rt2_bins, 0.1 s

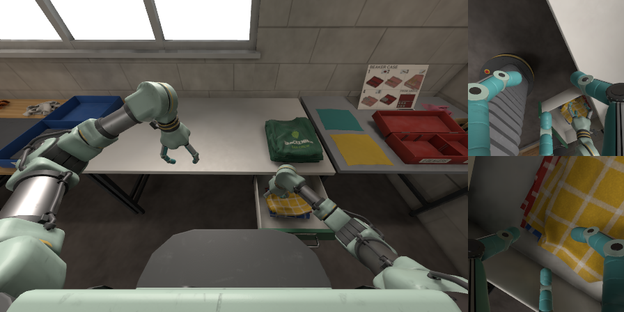R 508 -211 752, 23 0 -97, -97 0 -23, 76, tips 0 -47 147, 39 23 147, -39 23 147. L 488 183 1070, 9 -3 -100, 100 0 9, 73, tips 0 45 147, 39 -22 147, -39 -22 147. Base. Head 0 49. Camera 105 0 1507, 66 0 -75, 0 -100 0

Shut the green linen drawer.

0 123 124 136 128 128 128 109 128 128 128 128 128 128 128 128 128 128 128 128 128 128 128 123 128 128 128 128 128 128 128 128 128 128 128 128 128 128
